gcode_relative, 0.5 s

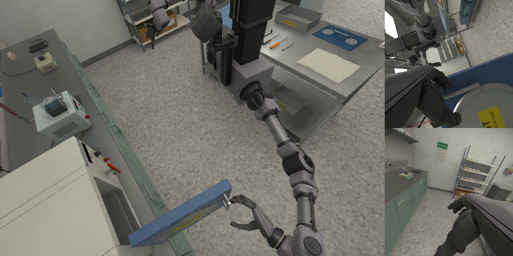R 383 -470 1333, 38 -13 -92, -9 -99 10, 96, tips 15 -12 123, 26 105 124, 5 106 125, -16 106 122, -40 102 103. L 420 598 1192, 81 -52 -28, 51 85 -11, 60, tips 15 -10 124, 24 -85 125, 5 -85 126, -14 -84 122, -36 -85 109. Base. Camera 517 642 1925, -13 -53 -84, -90 41 -12

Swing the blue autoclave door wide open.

T2 G91 G1 X-28.3 Y74.3 Z-2.5 A-3.3 B3.4 C14.3 S60.8
